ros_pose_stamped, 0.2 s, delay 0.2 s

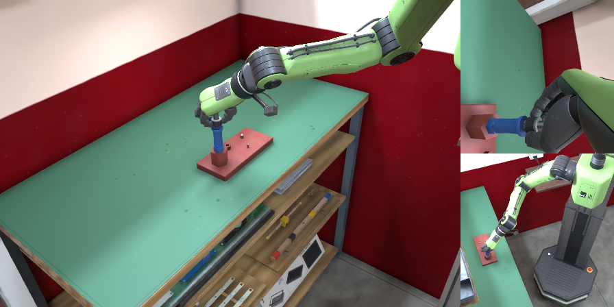R 434 -448 149, 3 -56 -83, 100 4 1, 19, tips 15 29 124, 21 64 125, 4 62 124, -13 59 122. Base. Camera 469 439 680, -6 -81 -58, -99 11 -5
pose: {position: {x: 0.4337, y: -0.4477, z: 0.1494}, orientation: {x: 0.663, y: 0.689, z: -0.200, w: 0.216}}
gripper: {position: 0.0192}
thumb: {thumb_x: 0.0148, thumb_y: 0.0286, thumb_z: 0.1240}
index: {index_x: 0.0208, index_y: 0.0635, index_z: 0.1250}
middle: {middle_x: 0.0038, middle_y: 0.0621, middle_z: 0.1244}
ring: {ring_x: -0.0125, ring_y: 0.0587, ring_z: 0.1221}
base: {forward: 0.0000, left: 0.0000, turn_left: 0.000}

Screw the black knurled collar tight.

pose: {position: {x: 0.4343, y: -0.4507, z: 0.1516}, orientation: {x: 0.911, y: 0.394, z: -0.114, w: 0.053}}
gripper: {position: 0.0033}
thumb: {thumb_x: 0.0168, thumb_y: 0.0456, thumb_z: 0.1190}
index: {index_x: 0.0208, index_y: 0.0525, index_z: 0.1220}
middle: {middle_x: 0.0038, middle_y: 0.0560, middle_z: 0.1234}
ring: {ring_x: -0.0125, ring_y: 0.0567, ring_z: 0.1211}
